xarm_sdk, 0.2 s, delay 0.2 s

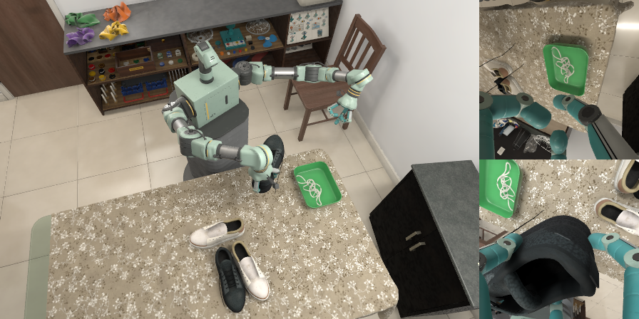R 577 -130 431, -8 17 -98, -52 -85 -10, 90, tips 0 -58 146, 46 21 146, -47 21 147. L 548 411 340, 9 -52 -85, -7 85 -52, 9, tips 0 0 147, 16 -9 109, -16 -10 109. Base. Camera 994 -568 1564, -41 32 -85, 64 77 -1
right.set_servo_cartesian([577.2, -130.4, 431.3, -173.9, 9.3, -30.4])
right.set_gripper_position(541)
right.move_thumb(0.0, -58.1, 146.4)
right.move_index(45.7, 20.9, 146.3)
right.move_middle(-46.6, 21.4, 146.7)
left.set_servo_cartesian([547.7, 410.6, 339.7, -148.5, 2.4, -174.0])
left.set_gripper_position(53)
left.move_thumb(0.0, 0.0, 147.1)
left.move_index(16.2, -9.3, 108.7)
left.move_middle(-16.1, -9.6, 108.7)
base.move(0.0, 0.0, 0.0)

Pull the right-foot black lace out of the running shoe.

right.set_servo_cartesian([575.1, -131.7, 431.5, -173.7, 9.7, -30.3])
right.set_gripper_position(451)
right.move_thumb(-1.0, -28.2, 142.4)
right.move_index(27.5, 7.0, 142.3)
right.move_middle(-19.1, -2.8, 137.5)
left.set_servo_cartesian([547.8, 408.3, 339.9, -148.5, 2.4, -174.0])
left.set_gripper_position(57)
left.move_thumb(0.0, -0.1, 147.1)
left.move_index(15.7, -9.1, 109.0)
left.move_middle(-16.1, -9.7, 108.7)
base.move(0.0, -0.1, 0.0)
